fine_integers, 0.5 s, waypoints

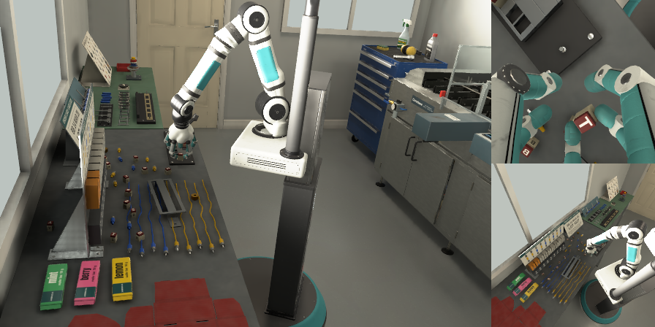R 407 87 89, 14 -35 -93, -34 86 -37, 48, tips 0 -32 147, 30 -10 146, 19 26 147, -19 26 147, -30 -10 146. Base. Camera -221 1751 883, 19 -89 -42, -97 -24 8
40692,8707,8862,-5688,29569,-5722,4768,0,-3167,14670,3024,-953,14627,1927,2557,14677,-1899,2554,14682,-3017,-989,14650,0,0,0

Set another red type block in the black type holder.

42863,2201,9453,8704,30677,-6038,4625,0,-3159,14671,3016,-942,14631,1737,2559,14582,-1733,2495,14663,-3004,-994,14654,-6,17,-1
